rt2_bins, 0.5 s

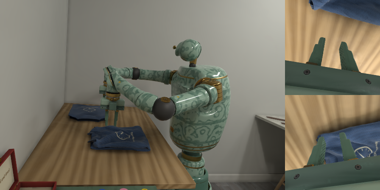R 542 -184 964, -1 0 -100, -100 1 1, 30. L 536 176 965, 0 0 -100, -100 1 0, 30. Base. Camera 614 1196 1319, -20 -96 -19, -98 19 11

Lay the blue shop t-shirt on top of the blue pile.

0 99 143 124 128 126 128 158 99 116 124 126 125 128 157 128 128 128
